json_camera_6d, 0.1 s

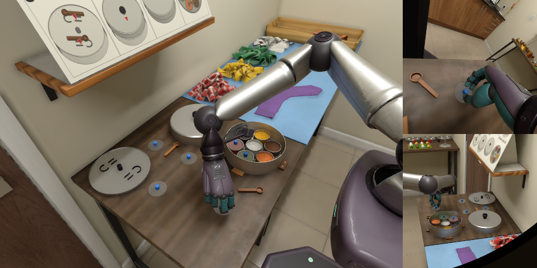R 61 190 670, 3 74 67, 19 66 -73, 17, tips 15 31 125, 24 63 125, 6 63 125, -10 40 66, -22 39 60. Base. Camera 1465, -3 -74 -67
{"arm": {"position": [0.061, 0.190, 0.670], "rotation": [0.981, -0.152, 0.119, 0.190, 0.658, -0.729], "gripper": 0.017, "thumb": [0.015, 0.031, 0.125], "index": [0.024, 0.063, 0.125], "middle": [0.006, 0.063, 0.125], "ring": [-0.010, 0.040, 0.066], "little": [-0.022, 0.039, 0.060]}, "base": [0.000, 0.000, 0.000]}

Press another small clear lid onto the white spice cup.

{"arm": {"position": [0.062, 0.196, 0.677], "rotation": [0.981, -0.151, 0.120, 0.191, 0.659, -0.728], "gripper": 0.009, "thumb": [0.015, 0.036, 0.125], "index": [0.024, 0.059, 0.125], "middle": [0.006, 0.058, 0.125], "ring": [-0.010, 0.040, 0.066], "little": [-0.021, 0.039, 0.060]}, "base": [0.000, 0.000, 0.000]}
